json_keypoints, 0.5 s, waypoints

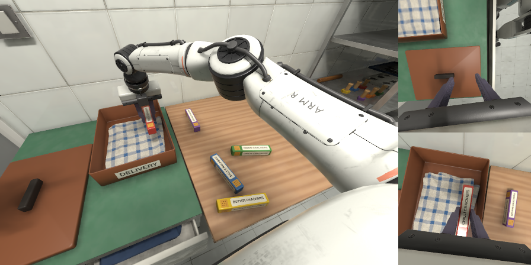R 673 -49 111, 26 -1 -97, -5 -100 0, 31. L 440 338 182, 0 0 -100, -100 0 0, 66. Base. Head -25 44. Camera 144 -35 497, 65 -30 -69, -42 -91 0
{"right": {"points": [642.2, -47.3, 227.3, 674.2, -23.7, 111.3, 671.5, -74.2, 111.3]}, "left": {"points": [440.0, 338.7, 301.9, 397.4, 338.2, 181.8, 483.1, 338.6, 181.9]}, "base": [0.0, 0.0, 0.000], "head": [-0.436, 0.768]}

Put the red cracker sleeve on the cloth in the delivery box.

{"right": {"points": [642.6, -47.9, 159.9, 674.6, -25.8, 43.9, 672.2, -73.3, 43.9]}, "left": {"points": [440.1, 338.7, 301.9, 397.5, 338.2, 181.8, 483.1, 338.6, 181.9]}}
